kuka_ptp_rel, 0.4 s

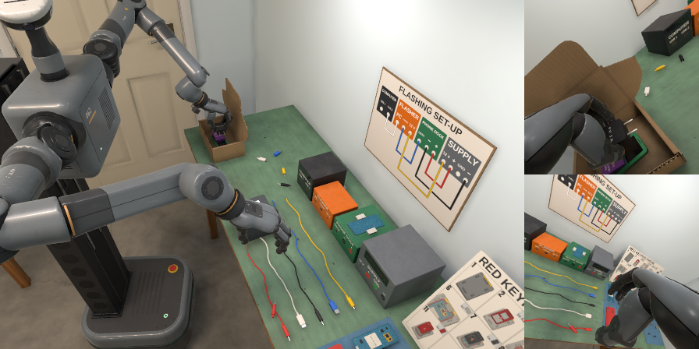R joints 33 104 -35 122 75 -51 44, 560 -372 322, 1 0 -100, 100 -1 1, 59, tips 17 9 124, 27 85 125, 6 85 125, -16 85 121. L joints 76 104 -107 129 -145 46 -88, 422 348 119, 1 1 -100, -94 -35 -1, 33, tips 17 -21 123, 26 -69 125, 6 -72 125, -14 -64 121. Torso joints 723. Base. Camera 542 -871 990, 3 73 -68, 100 -5 0

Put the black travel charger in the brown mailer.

R: PTP_REL {A1 -0.28, A2 0.55, A3 -0.02, A4 0.37, A5 0.01, A6 0.51, A7 0.25}
R: GRIP(59.3)
L: PTP_REL {A1 -4.49, A2 -9.94, A3 -3.17, A4 -6.04, A5 -10.92, A6 -0.79, A7 11.53}
L: GRIP(18.0)
SET_torso({t1 1.2})
